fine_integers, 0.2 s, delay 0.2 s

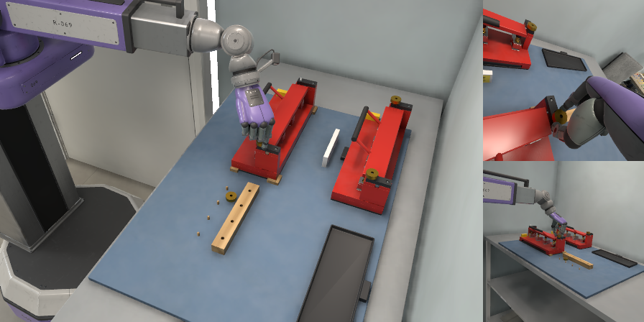R 709 97 126, 0 2 -100, 74 -67 -1, 4, tips 15 30 122, 15 66 123, 7 31 73, -8 28 66, -17 31 57. Base. Camera 1026 -629 820, -33 64 -69, 89 46 0
70855,9732,12633,-28612,-12615,-156,363,1524,3000,12156,1541,6581,12271,692,3147,7295,-795,2810,6615,-1662,3053,5729,0,0,0

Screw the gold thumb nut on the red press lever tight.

70853,9818,12625,-31309,2083,-34,47,1740,3850,11897,1682,5550,12060,695,3284,7345,-788,2920,6496,-1630,3056,5983,-5,13,3
